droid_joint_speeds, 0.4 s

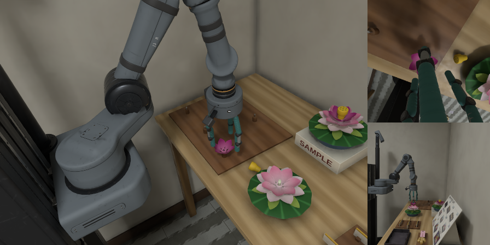R joints -33 46 28 140 16 14 -105, 442 52 92, 3 7 -100, 94 -35 0, 76. Torso joints 751. Base. Camera 107 -494 699, 27 73 -62, 88 -45 -15

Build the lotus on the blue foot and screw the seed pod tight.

[-0.14, -0.08, 0.07, -0.08, -0.67, 0.04, 0.74, 0.41, 0.000, 0.000, 0.000, 0.000]
